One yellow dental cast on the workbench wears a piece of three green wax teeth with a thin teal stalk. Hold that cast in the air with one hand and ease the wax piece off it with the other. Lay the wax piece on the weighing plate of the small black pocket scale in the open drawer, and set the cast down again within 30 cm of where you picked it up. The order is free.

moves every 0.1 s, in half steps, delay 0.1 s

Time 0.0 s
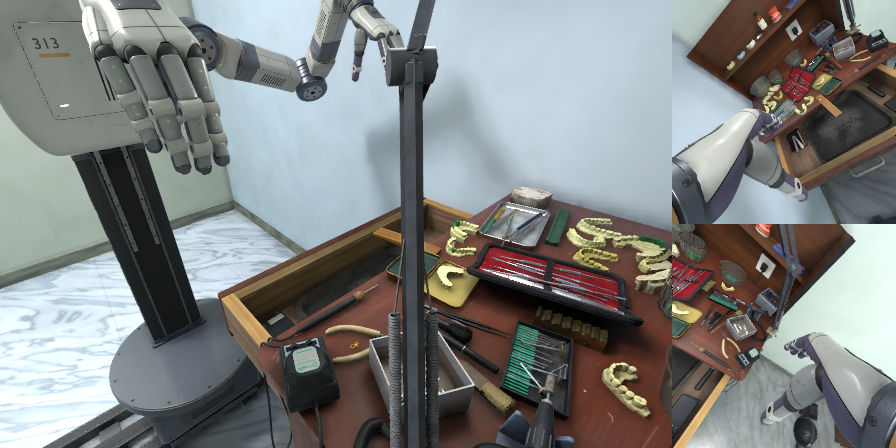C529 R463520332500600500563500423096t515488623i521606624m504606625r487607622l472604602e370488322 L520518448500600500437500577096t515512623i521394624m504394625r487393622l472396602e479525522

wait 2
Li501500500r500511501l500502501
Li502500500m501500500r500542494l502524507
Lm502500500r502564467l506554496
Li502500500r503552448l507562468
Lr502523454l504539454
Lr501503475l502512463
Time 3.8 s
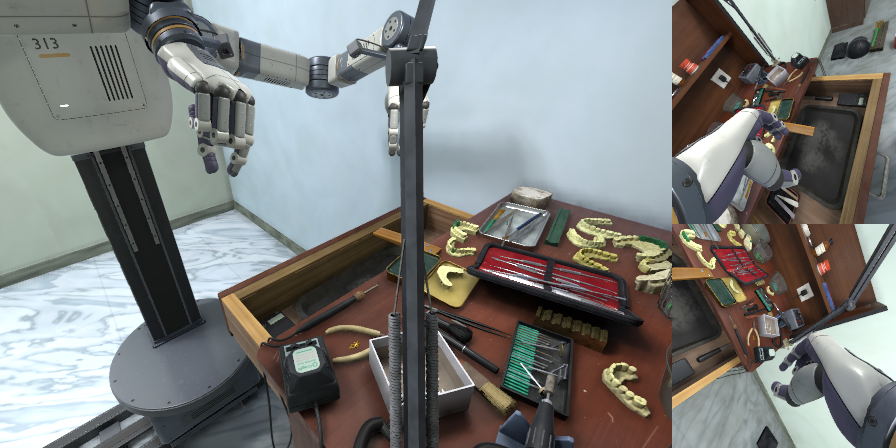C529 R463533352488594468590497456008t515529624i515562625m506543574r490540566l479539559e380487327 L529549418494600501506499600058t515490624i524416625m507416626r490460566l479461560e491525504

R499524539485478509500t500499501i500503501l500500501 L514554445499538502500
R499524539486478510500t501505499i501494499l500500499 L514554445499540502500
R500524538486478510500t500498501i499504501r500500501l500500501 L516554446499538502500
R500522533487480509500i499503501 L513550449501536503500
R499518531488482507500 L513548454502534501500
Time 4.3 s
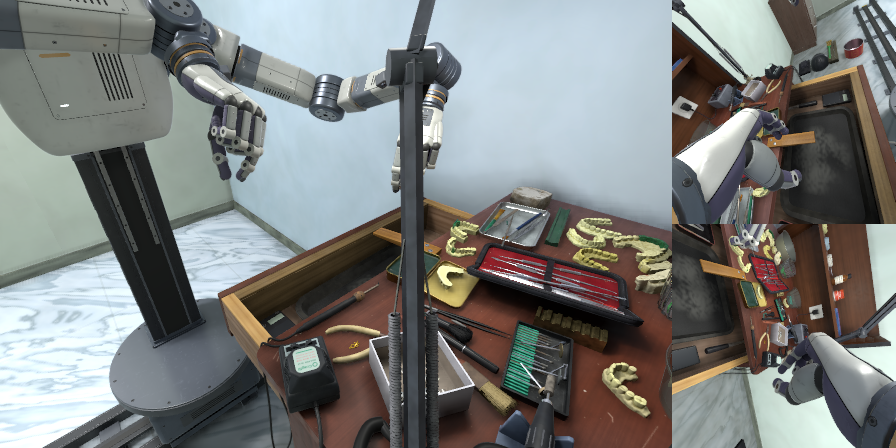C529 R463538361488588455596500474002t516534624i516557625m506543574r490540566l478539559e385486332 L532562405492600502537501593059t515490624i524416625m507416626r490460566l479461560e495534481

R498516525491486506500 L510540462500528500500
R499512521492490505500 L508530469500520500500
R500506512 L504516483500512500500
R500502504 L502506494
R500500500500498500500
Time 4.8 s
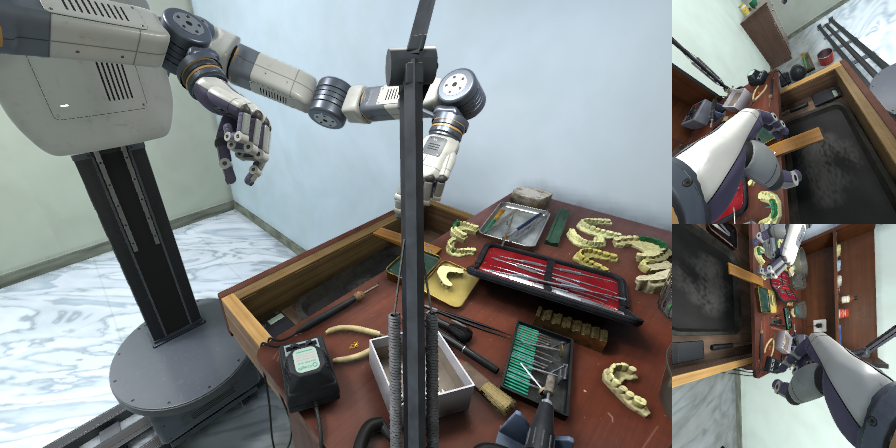C529 R463542367489583446599504486005t515532624i515561626m506544574r490540566l478539560e389486335 L534572395491599505559502581059t515490624i524416625m507416626r490460566l479461560e496533463

hold
R500500500500500500500
B500502499
B500510494
B500522487
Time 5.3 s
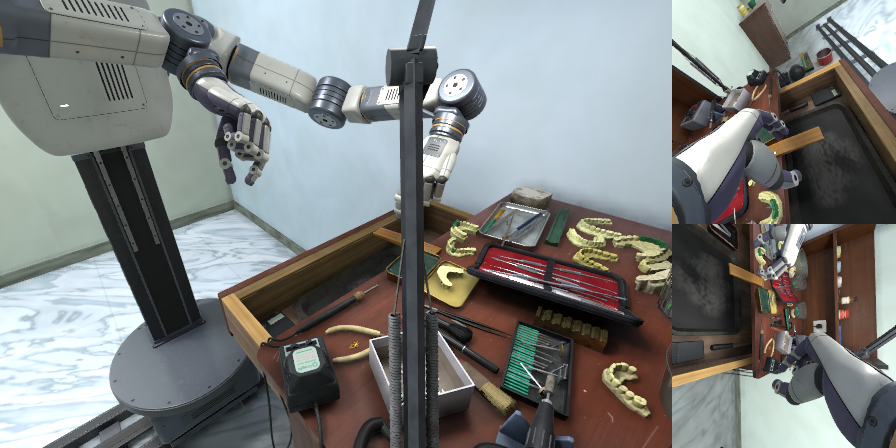C529 R463542367490583445599504487005t515532624i515561626m506544574r490540566l478539560e389486335 L535572395492600505559501580059t515490624i524416625m507416626r490460566l479461560e496533463

B499535480
B499547474
B498555470
B496560466
B495562465
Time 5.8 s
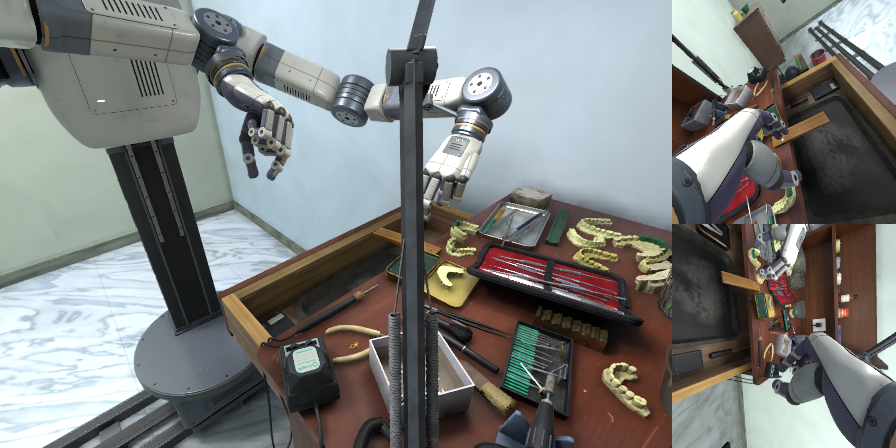C529 R472542372485583446598503479005t515532624i515561626m506544574r490540566l478539560e395486346 L546572394492600506566501576059t515490624i524416625m507416626r490460566l479461560e513533465

B493561466
B492556468
B492550471
B492540476
B493529483
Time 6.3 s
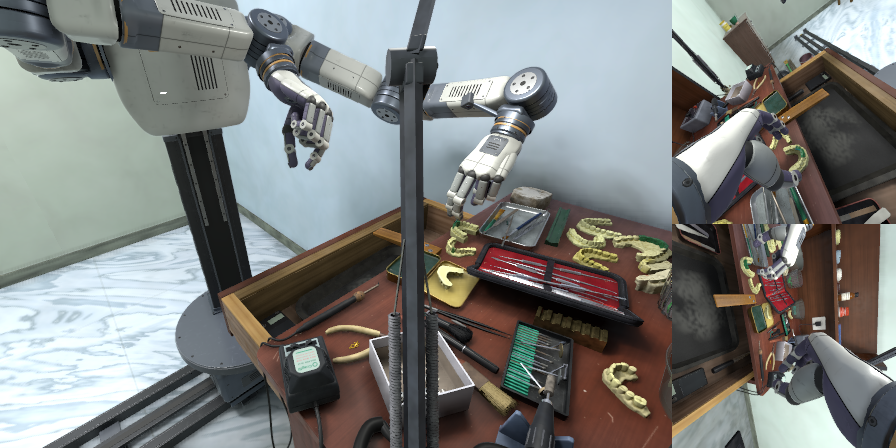C529 R485542382479583449594504467005t515532624i515561626m506544574r490540566l478539560e406486366 L561572395492600506574501567059t515490624i524416625m507416626r490460566l479461560e537533469

B496516490
hold
hold
hold
hold
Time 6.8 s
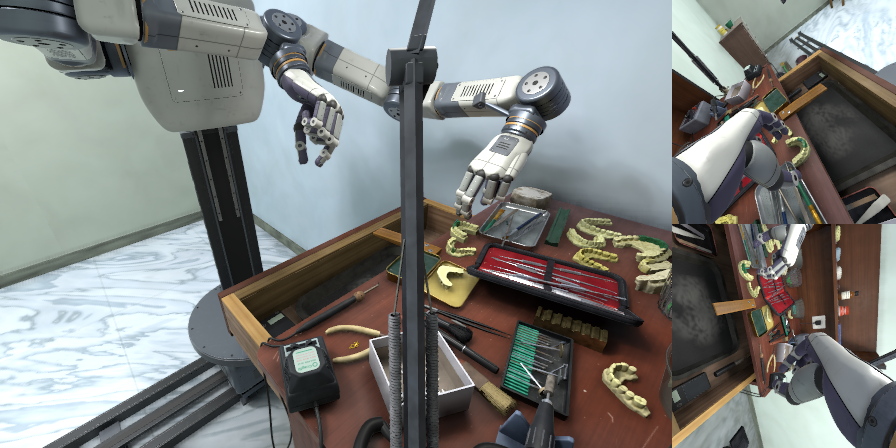C529 R488542385477583449593504463005t515532624i515561626m506544574r490540566l478539560e409486371 L565572395493600507577501564059t515490624i524416625m507416626r490460566l479461560e543533470

hold
hold
hold
hold
L495512492
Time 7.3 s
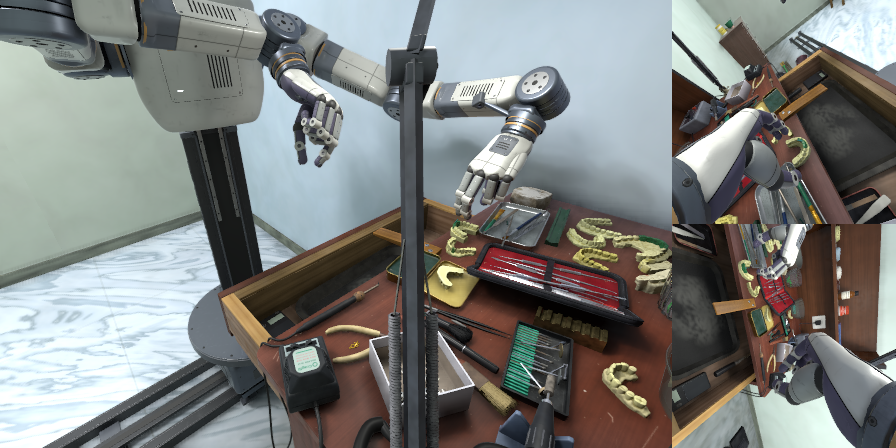C529 R488542385477583449593504463005t515532624i515561626m506544574r490540566l478539560e408486371 L564572395493600507577501564059t515490624i524416625m507416626r490460566l479461560e543533470

L493524486500502500500
L493532486
L495532490500502500500
L497530493
L498524496
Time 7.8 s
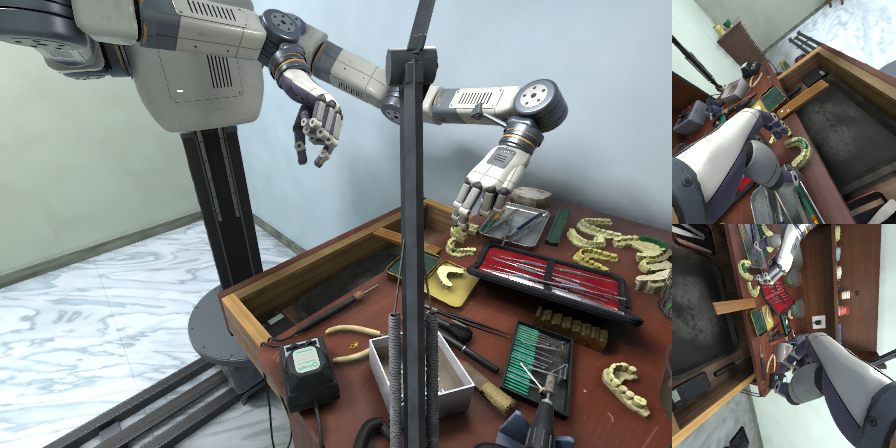C529 R488542385477583449593504463005t515532624i515561626m506544574r490540566l478539560e409486371 L563578392493599507577501563059t515490624i524416625m507416626r490460566l479461560e542535467

L501516503
L503510507
L505506508
L505506508
L504508505
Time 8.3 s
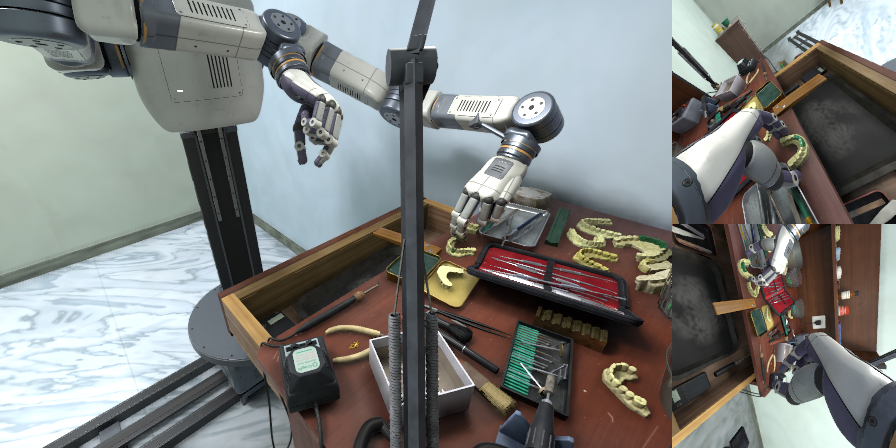C529 R488542385477583449593504463005t515532624i515561626m506544574r490540566l478539560e409486371 L563582393493600507578501563059t515490624i524416625m507416626r490460566l479461560e541536467

L502510504
L502510501
L500512500m499499500
L500508500
hold
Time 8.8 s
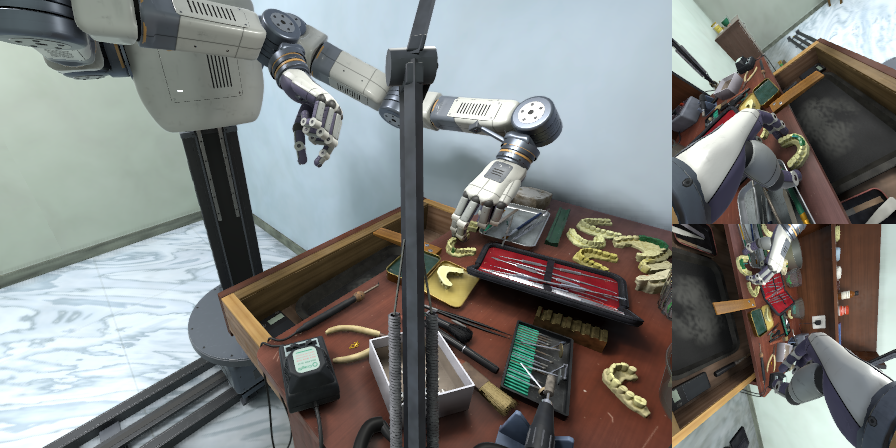C529 R488542385477583449593504463005t515532624i515561626m506544574r490540566l478539560e409486371 L564584393493600507578501563059t515490624i524416625m507416626r490460566l479461560e541537467

L500502500500500500500m500499500
Lt500495500i500505500m500505500
hold
Li500505500m500505500
Lt500501500i500499500m500501500
Lt500492500i500503500m500503500r500500499l500500499
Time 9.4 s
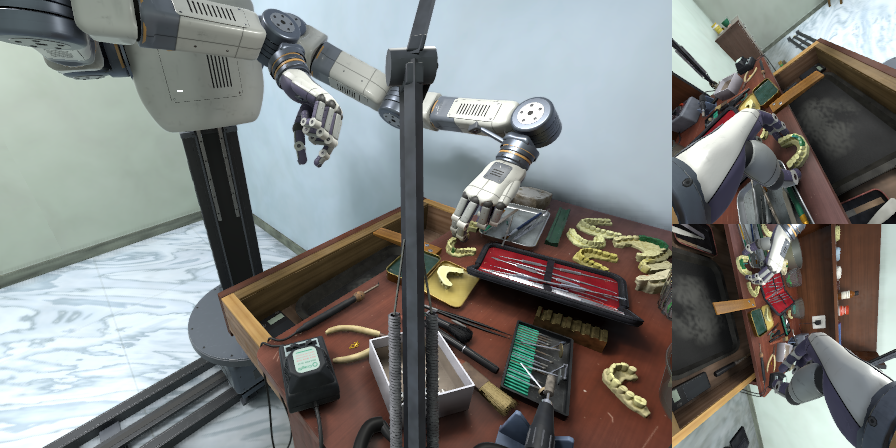C529 R488542385477583449593504463005t515532624i515561626m506544574r490540566l478539560e408486371 L564584393493600506578502563054t515489625i524419625m506419625r490460566l479461560e541537467

Lt501484498i499508499m500507498r500500497l500500497
Lt501477497i499511499m500510498l501500497
Lm500511498r500500497
Lt501478496i499512499m500512498r500500497l501499497
hold
Lr500500497
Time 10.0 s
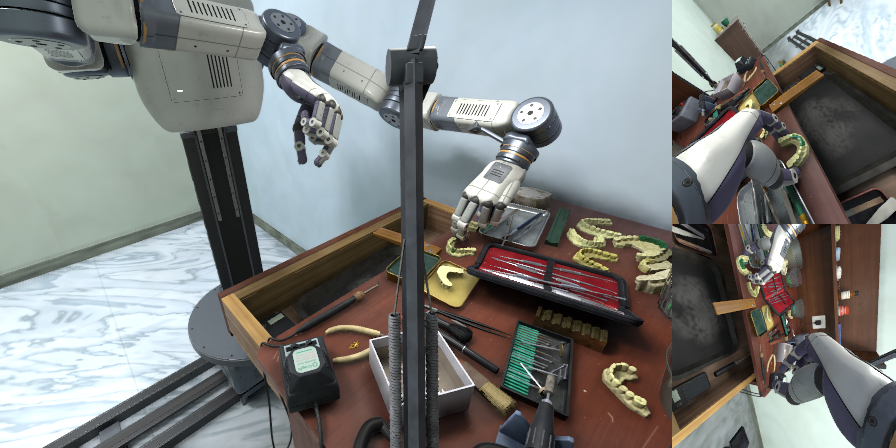C529 R488542385477583449593504463005t515532624i515561626m506544574r490540566l478539560e409486371 L564584394493600507578501563051t515487625i524421625m507420625r490460562l479460555e541537467

Lr500500497l500500498
L500494500
L500476500t501477496r500499497l500500498
L495452497
L483434494502500501500
L462434485504500505500t502479496r499499499l500499499
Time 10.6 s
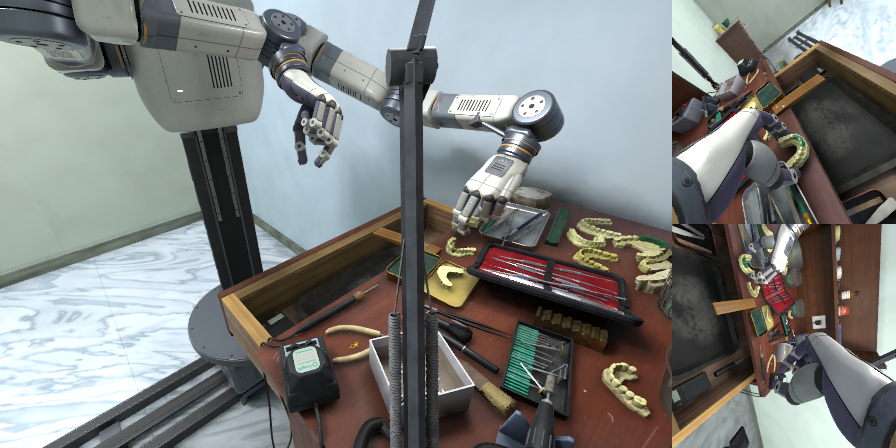C529 R488542385477583449593504463005t515532624i515561626m506544574r490540566l478539560e409486371 L563580393493600507578502563049t515485624i523422626m507421625r490459557l479460552e542536468

L435446475507500507500
L416464468511500509500
L408476465512500510500r500498499l500499499
L408482465510498511500
L406482466510498511500
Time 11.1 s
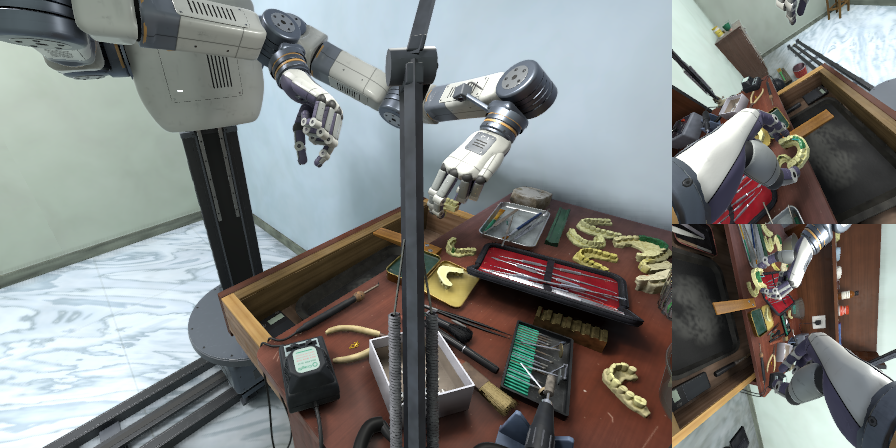C529 R488542385477583449593504463005t515532624i515561626m506544574r490540566l478539560e409486371 L547568388487598514577501563049t515485624i523422626m507421625r490458556l478459551e540536465

L406482466510500511500e482508472
L407482464510500511500
L410482466511500509500
L412484467511498509500
L420484470509498508500
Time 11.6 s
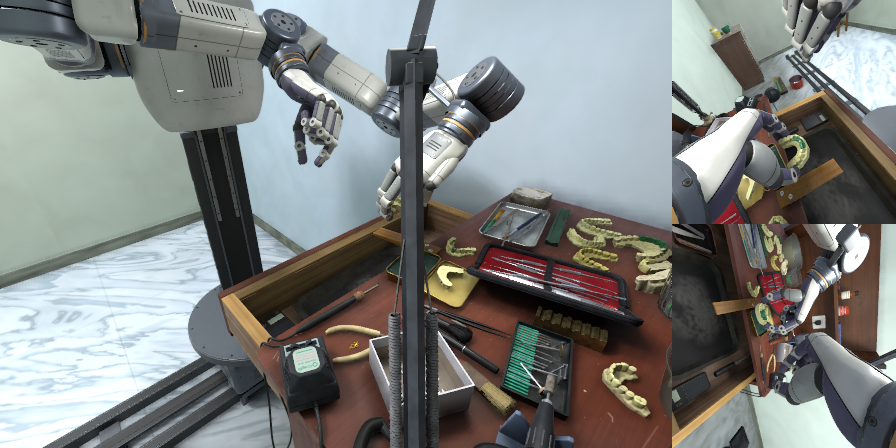C529 R488542385477583449593504463005t515532624i515561626m506544574r490540566l478539560e409486371 L522563379478595522577502564049t515485624i523422626m507421625r490457556l478458551e535539457

L427486473508500510500
L439488477506500509500
L446490480506500506500
L462492485504500505500
L479496492
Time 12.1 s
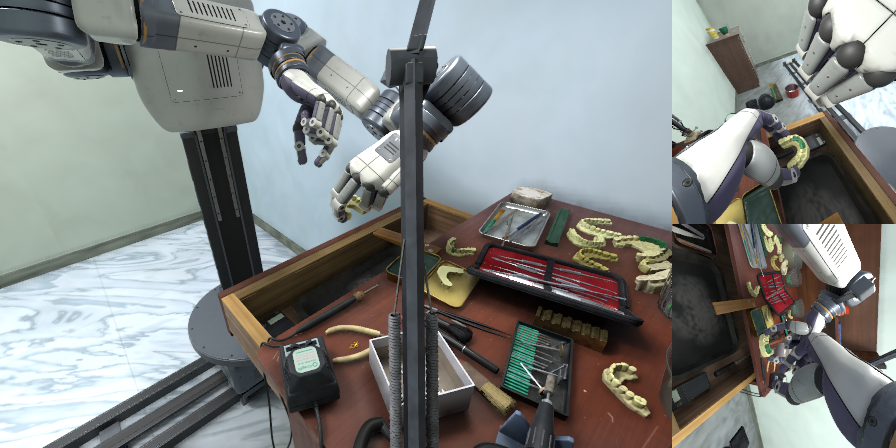C529 R488542385477583449593504463005t515532624i515561626m506544574r490540566l478539560e409486371 L504559373472592529576503565049t515485624i523422626m507421625r490457556l478458551e529541449

hold
L500500500500498500500
hold
hold
R509504494
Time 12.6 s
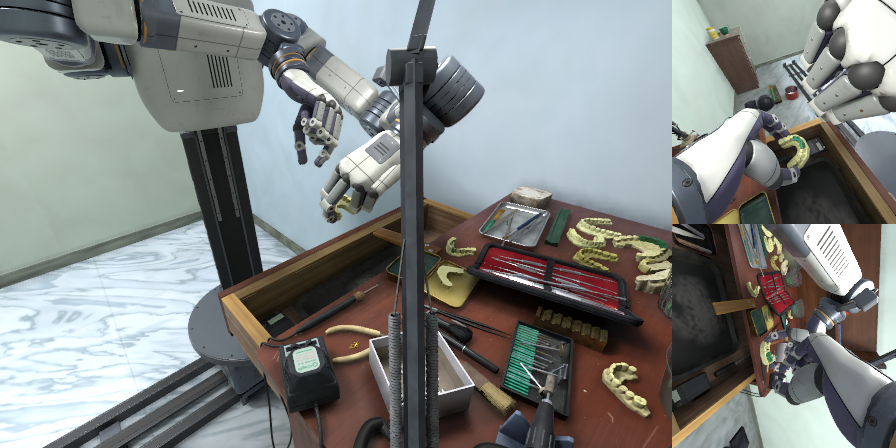C529 R488542385477583449593504463005t515532624i515561626m506544574r490540566l478539560e409486371 L501559372471591529576503565049t515485624i523422626m507421625r490457556l478458551e527541448

R520510487501498498500
R529514481501496498500
R535516475502496497500
R535520475502496497500
R531524474501496498500e507536500
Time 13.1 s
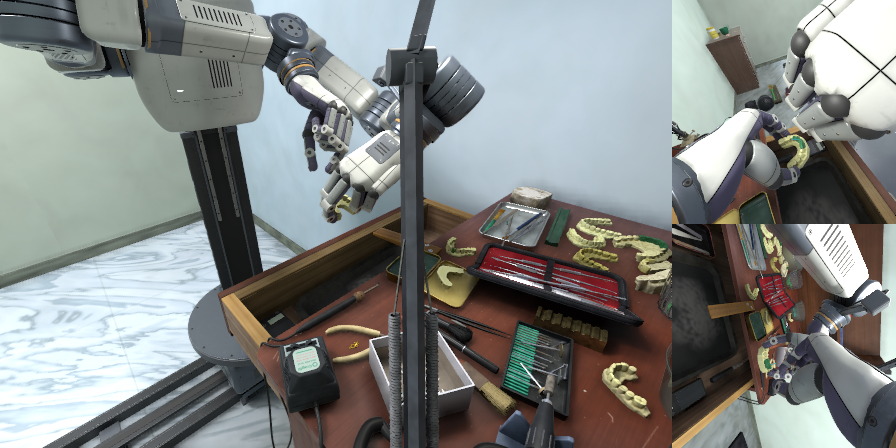C529 R493545381479584450594503465005t515532624i515561626m506544574r490540566l478539560e410488372 L501559372471591529576503565049t515485624i523422626m507421625r490457556l478458551e527541448

R520526480
R510530485
R501528491
R495526497
R494518498
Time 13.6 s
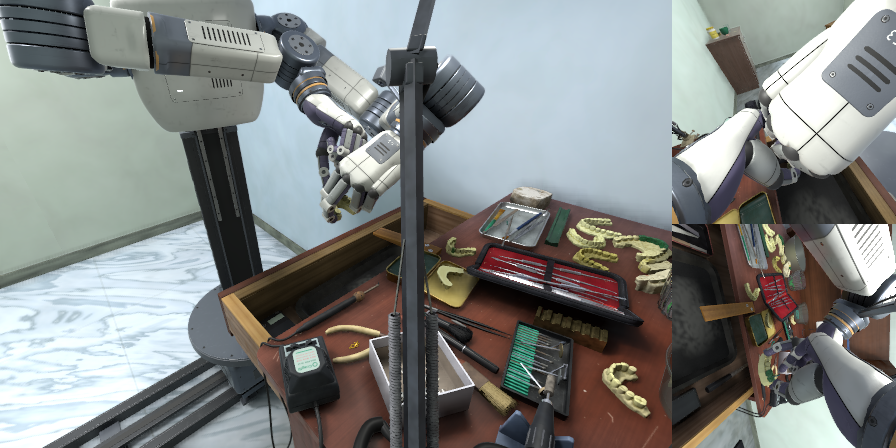C529 R498552376480584450594503467005t515532624i515561626m506544574r490540566l478539560e411494372 L501559372471591529576503565049t515485624i523422626m507421625r490457556l478458551e527541448

R494514501
hold
hold
R500500500
Rt500505500i501495500
hold
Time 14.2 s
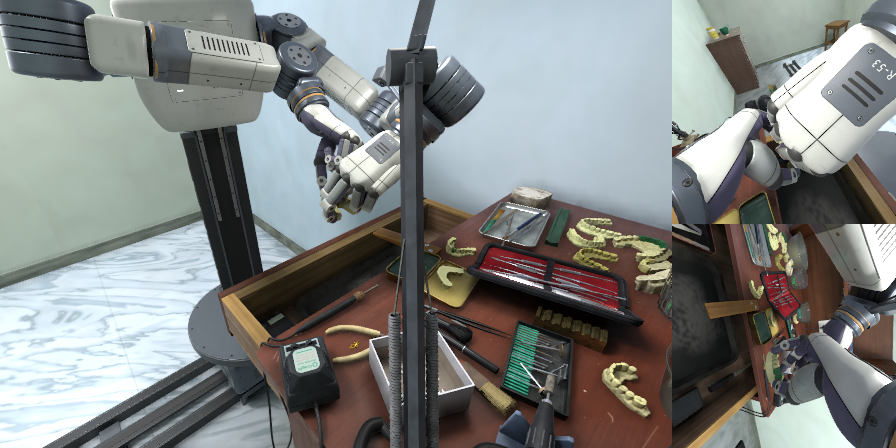C529 R497555376480584450594502467005t515532624i515561626m506544574r490540566l478539560e410496371 L501559372471591529576503565049t515485624i523422626m507421625r490457556l478458551e527541448

Rt500505500i501494500
Rt500499500i501494500
Rt500499500i500495500
Rt500505499i500495498r500500499l501500499
Rt500507498i500495497m500500497r500500497l501500497
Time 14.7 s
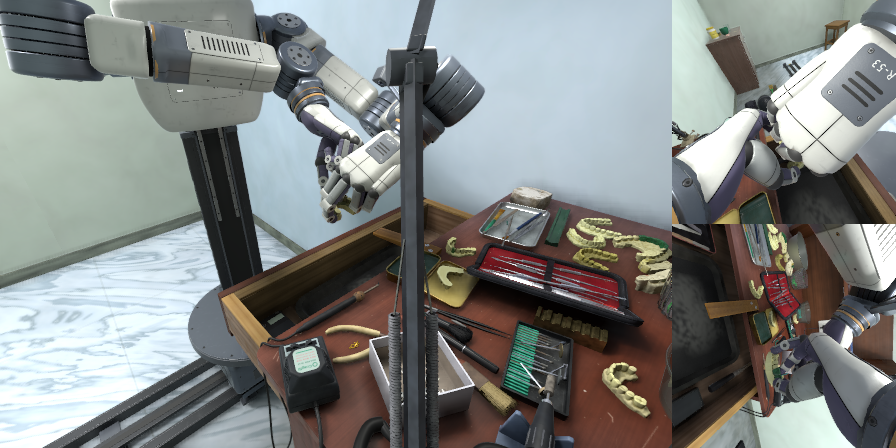C529 R497555376480584450594502467000t515534625i516555627m506543574r490540566l478539560e410496371 L501559372471591529576503565049t516485624i523422626m507421625r490457556l478458551e527541448

hold
Rt501508498i501494498m500500497r500500497
Ri501493498m500500497r500500497l500500498
Rm500500497l500500498
Rm500500497r500501497l500500498
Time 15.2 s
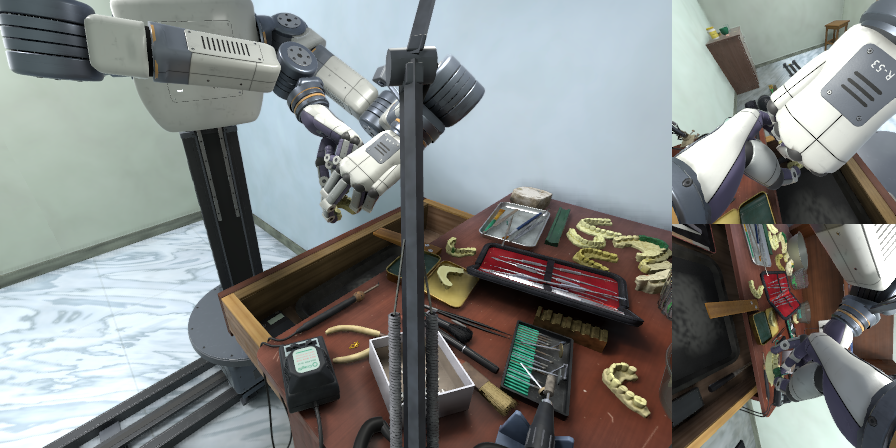C529 R497555376480584450594502467000t515537624i516554625m506544571r490540563l479539557e410496371 L501559372471591529576503565049t516485624i523422626m507421625r490457556l478458551e527541448

Ri501493498m500500497l500501498
Rt501507498i501492497r500501498
R500498500m500501498r500501498l500501498
R503496499t501508498
R503492499m500501498
R503490499r500501499
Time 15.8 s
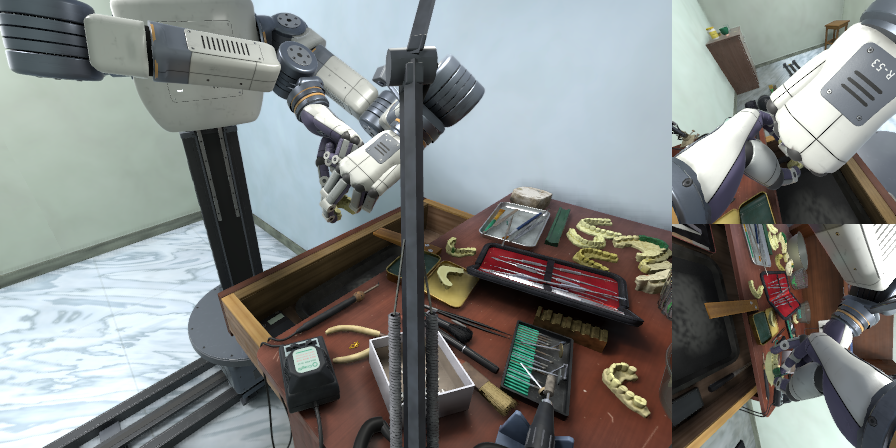C529 R497554376480584450594502467000t515537624i516554625m506544566r490541559l478541553e410495371 L501559372471591529576503565049t516485624i523422626m507421625r490457556l478458551e527541448

R503490499l500501499
R503490499t501509497i501492497r500501499
R503488499m500500499r500501499
R503488499
Rt502509497r500501499l501500499
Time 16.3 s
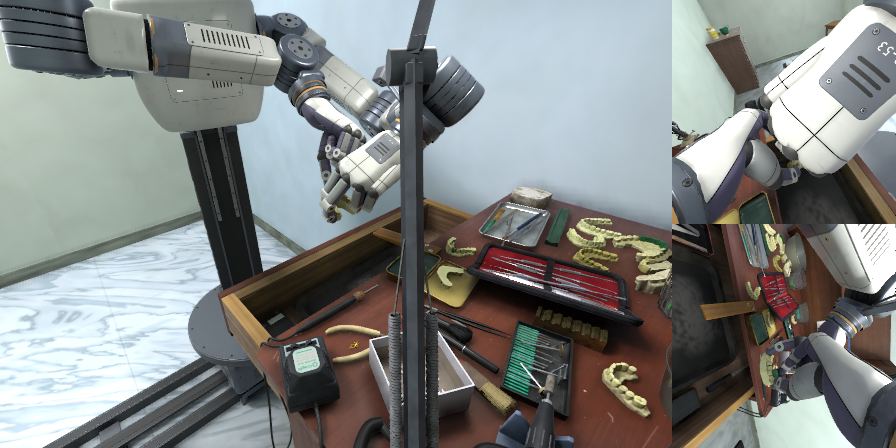C529 R498552376480584450594502467000t515537624i516553625m506545565r490542557l478542552e411494371 L501559372471591529576503565049t516485624i523422626m507421625r490457556l478458551e527541448

Rm500500499
R501500498t502510497i502491497
Rr499500499
hold
R496492507 L506500502
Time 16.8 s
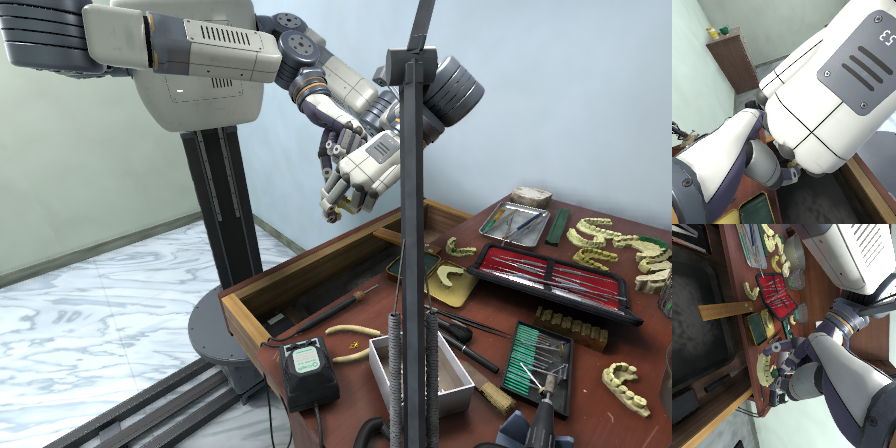C529 R498551376480584450594502467000t515537624i517553625m506545563r490543556l479542551e411493372 L501559372471591529576503565049t516485624i523422626m507421625r490457556l478458551e527541448

R489478514t502511497i501490497 L517500504
R468476520i501490496 L533500507
R444492521502500501500m500500499 L549500512
R434524510504502500500t502511496i501489496e454512475 L565502518499500497500
R442562494508506503500t502512496e462540478 L582504524497500493500
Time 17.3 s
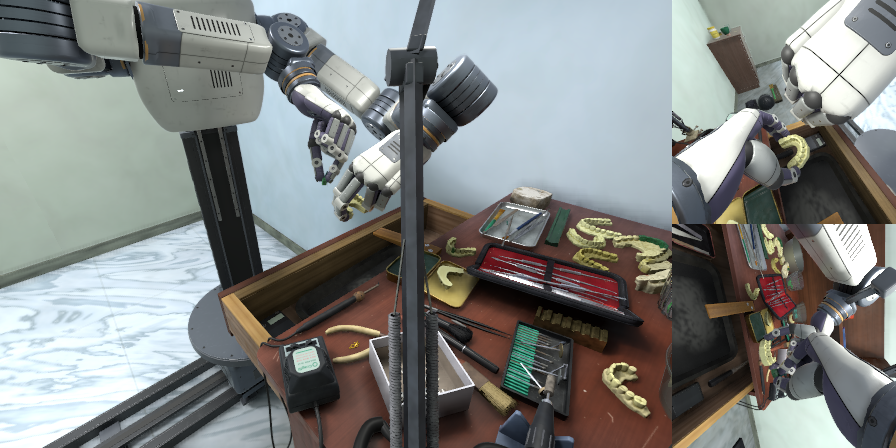C529 R492547380480584450594502467000t515537625i517553625m506545563r490543556l478542551e407491370 L508559373470591529576504565049t516485624i523422626m507421625r490457556l478458551e529540449

R457590482510508504500 L592508528494500491500
R470598476511508505500 L594512531491500487500
R473602476511508505500 L591520536491500485500
R475600472511506502500 L590516538489500481500
R474598474511506502500 L587518539489500481500
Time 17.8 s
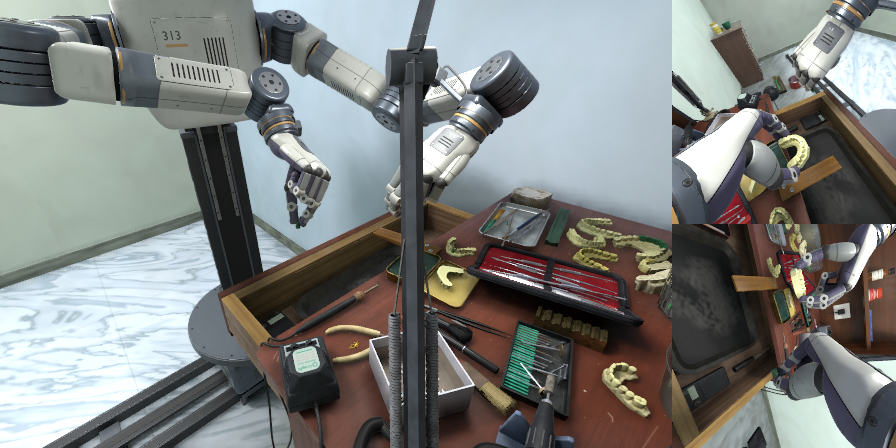C529 R481569376475587458592508462000t515538624i516553626m506545562r490543556l478542551e399503366 L530562380479595524576501565049t516485624i523422626m507421625r490457556l478458551e536535456

R474600474511508502500 L590518538489500481500
R476600478508506503500e480560502 L588520537489500481500
R479600482506504502500 L585520538489500481500
R481596485506504502500 L572526532491500485500i500510498m498511497
R486588489 L558536525493498488500
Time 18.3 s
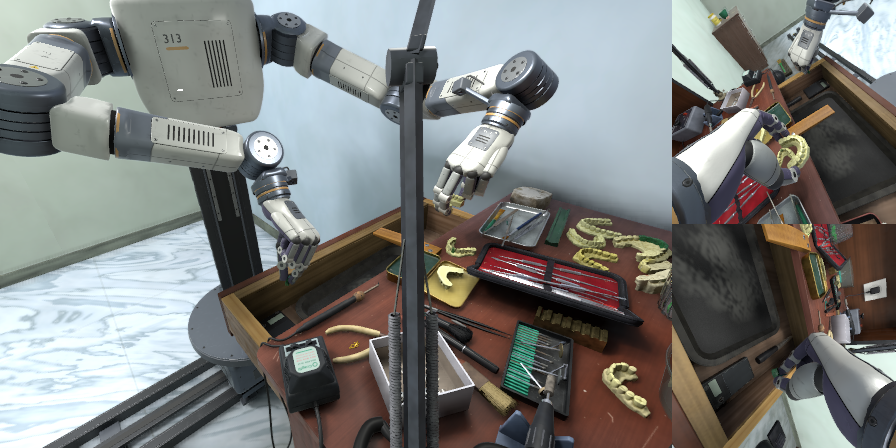C529 R474595370471590467590513458000t515538624i516553626m506545562r490543556l478542551e394517366 L554567390495599514575495565049t516485624i523422626m507421625r490457556l478458551e542534467

R487584494 L539548518495500492500
R490574496 L521552508496500495500
R492562497 L508548503
R494550498 L500544500
R496540500 L500532500
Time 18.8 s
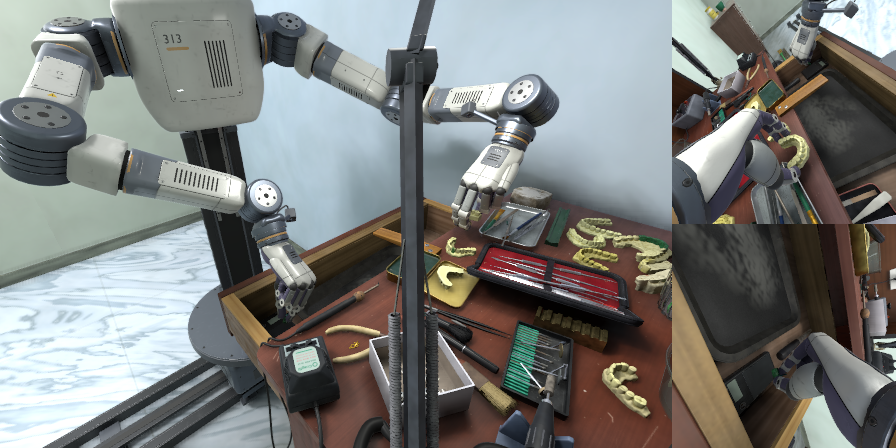C529 R471615368470590469589514457000t515538624i516553626m506545562r490543556l478542551e394528369 L563578393501600509575493566049t516485624i524422625m505421625r490457556l478458551e542537471

R497530501 L500522500
R497518501 L500512500
R498508499 L498506499
hold
L500500500
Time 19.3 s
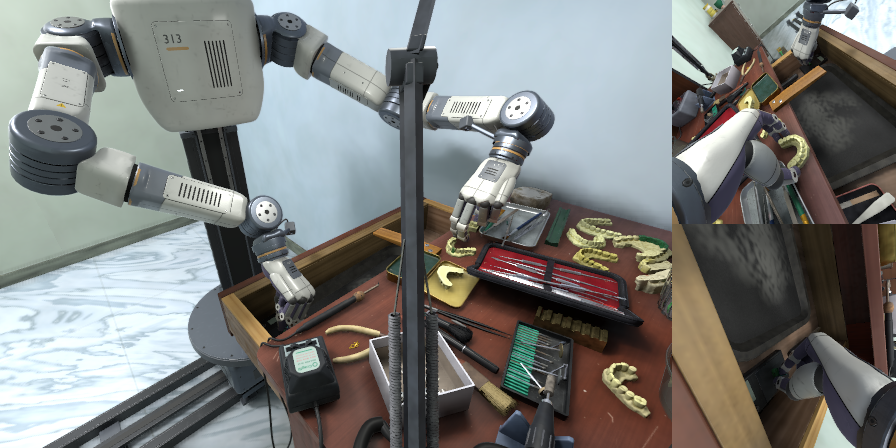C529 R470622368471590469589514457000t515538624i516553626m506545562r490543556l478542551e394532371 L563584393501600509575493566049t516485624i524422625m505421625r490457556l478458551e541538471

R500500500
hold
R500502500 Lm501510498
R500506500
R500506500
R500506500
R500500500
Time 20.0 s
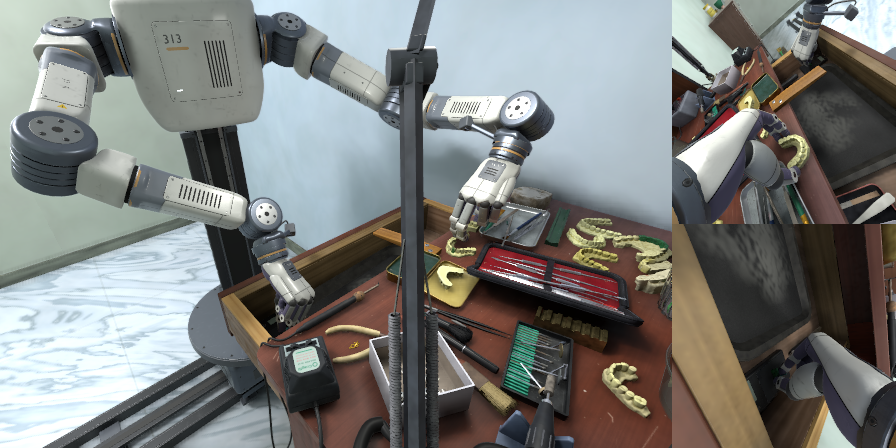C529 R470623368471590469589514457000t515538624i516553626m506545562r490543556l478542551e394532371 L563584393501600509575493566049t516485624i524422625m506421625r490457556l478458551e541538471

hold
hold
hold
hold
hold
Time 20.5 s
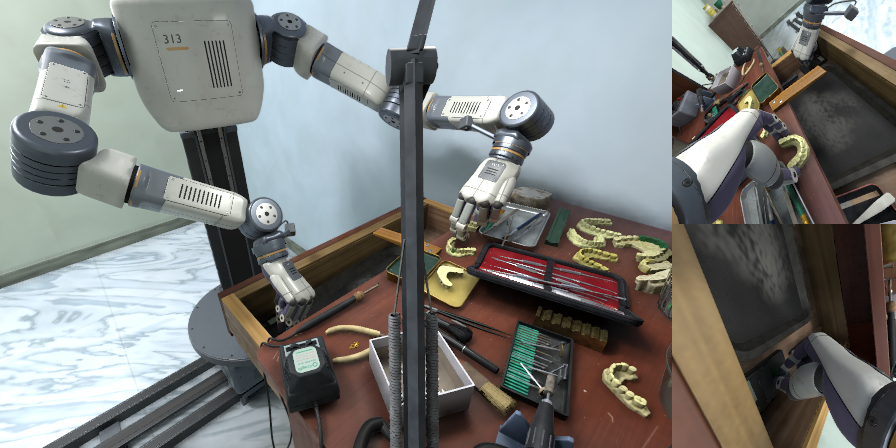C529 R470623368471590469589514457000t515538624i516553626m506545562r490543556l478542551e394532371 L563584393501600509575493566049t516485624i524422625m506421625r490457556l478458551e541538471

R500498500t501509497i501493497 Lt501485498i499507499m499507499
R500496500t500502499i500498499 Lt500496500i500502500m500502500
R500494500t500499500i500501500 Lt500501500i500499500m500499500
R500492500t500497500i499503500 L500498500t500503500i500497500m500497500
R500484500t500495500i499506500m500500501r500500501 L500490500t500503500i500496500m500496500
